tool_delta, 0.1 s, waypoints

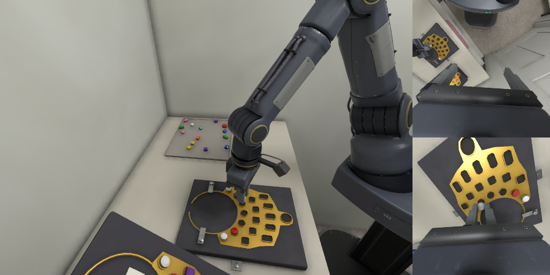R 79 456 375, 0 100 0, -53 0 -85, 15. L 361 52 107, 0 100 0, 64 0 -77, 110. Base. Camera 518, -3 57 82, 100 5 0

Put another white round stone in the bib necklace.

R500500506500500500485 L500500500500500500500 B500500500
